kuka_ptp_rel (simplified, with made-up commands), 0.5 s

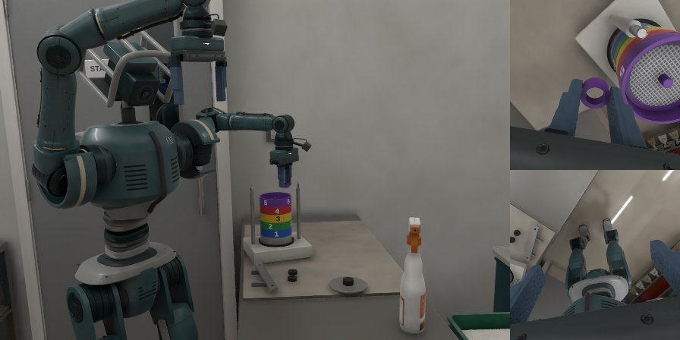R joints 156 8 -129 63 -24 106 -140, 408 -84 572, 0 0 -100, 0 -100 0, 110. L joints 75 133 -75 121 101 -88 -10, 150 544 244, 0 1 -100, 1 -100 -1, 27. Torso joints 489. Base. Camera 1156 -792 601, -64 75 -18, 76 64 -3

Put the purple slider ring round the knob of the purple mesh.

L: PTP_REL {A1 -0.99, A2 -1.83, A3 2.69, A4 13.14, A5 0.73, A6 1.59, A7 15.08}
L: GRIP(24.0)
